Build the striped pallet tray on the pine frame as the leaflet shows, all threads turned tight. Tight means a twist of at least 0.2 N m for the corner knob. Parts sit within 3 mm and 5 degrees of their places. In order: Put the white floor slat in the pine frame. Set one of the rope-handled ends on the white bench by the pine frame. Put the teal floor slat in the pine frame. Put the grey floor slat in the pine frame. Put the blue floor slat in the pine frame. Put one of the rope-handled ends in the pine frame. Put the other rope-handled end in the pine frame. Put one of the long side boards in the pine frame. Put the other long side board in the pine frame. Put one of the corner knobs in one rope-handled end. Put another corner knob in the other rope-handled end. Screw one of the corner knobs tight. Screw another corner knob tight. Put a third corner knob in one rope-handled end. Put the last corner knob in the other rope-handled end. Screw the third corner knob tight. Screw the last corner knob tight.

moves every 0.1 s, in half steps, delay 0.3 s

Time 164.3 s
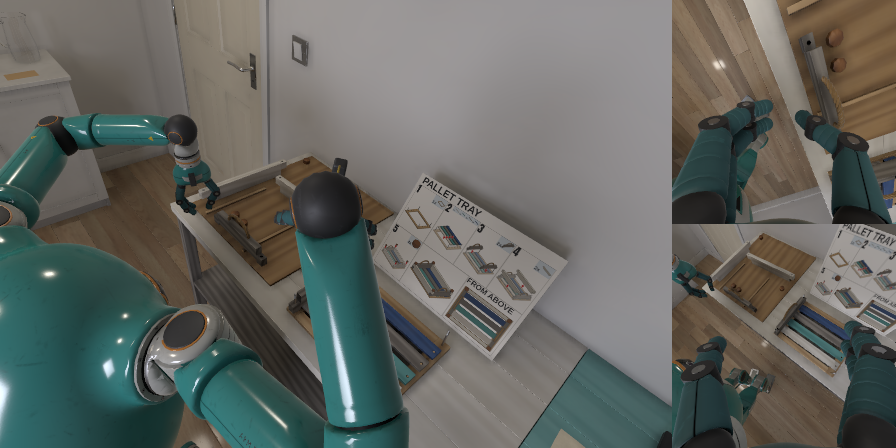C540 R506605369504573568599506487126t500425646i512574647m488574647e519612276 L428676464507599507594491533024t500521646i512480646m488480647e350632463

L542506503509474480500
L538506502507474482500
L534512500506478483500
L528518500506484486500
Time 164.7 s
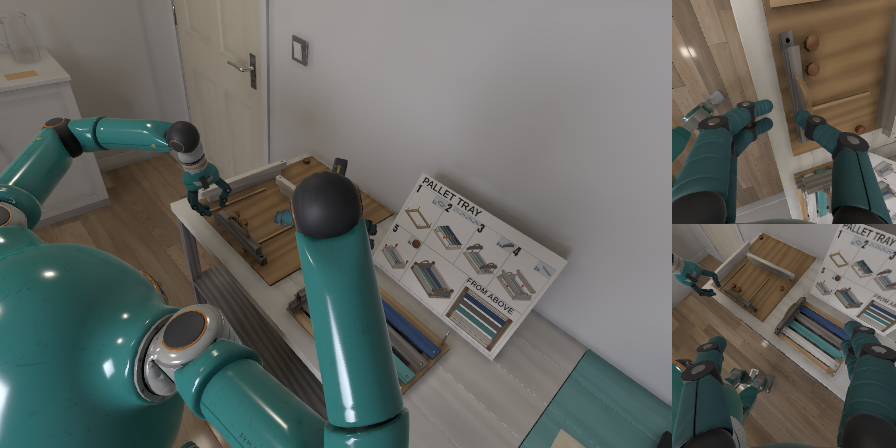C540 R506605369504573568599506487126t500425646i512574647m488574647e519612276 L437676465519597518583475549024t500521646i512480646m488480647e353633463

L521522502504488490500
L513524502503492492500
L507516501501496496500
L501506501
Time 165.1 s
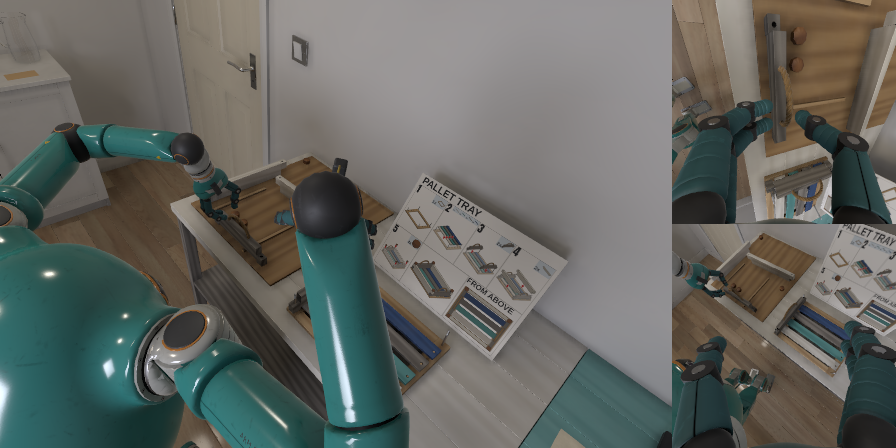C540 R507605369504573568599506487126t500425646i512574647m488574647e519612276 L445679465527593526570463561024t500521646i512480646m488480647e356636464

L500500500
hold
hold
hold
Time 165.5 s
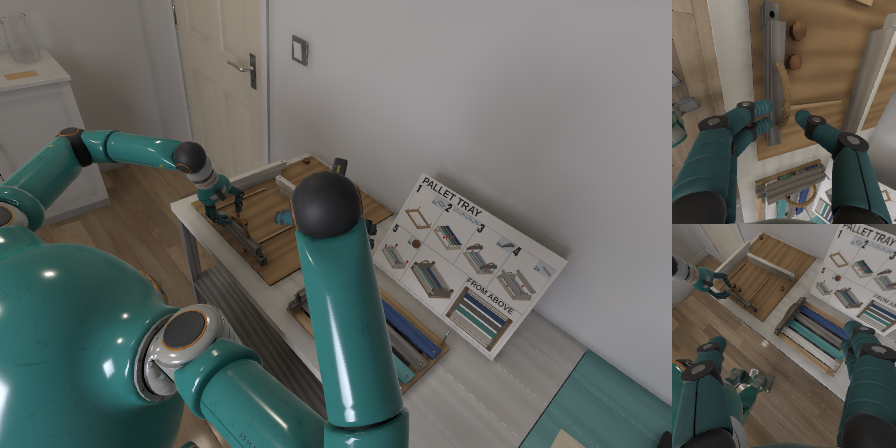C540 R506605369504573568599506487126t500425646i512574647m488574647e519612276 L447682466529591528566460563024t500521646i512480646m488480647e357639464

hold
L506510506
L511522511500500497500
L513530513
L511530511
L508524509
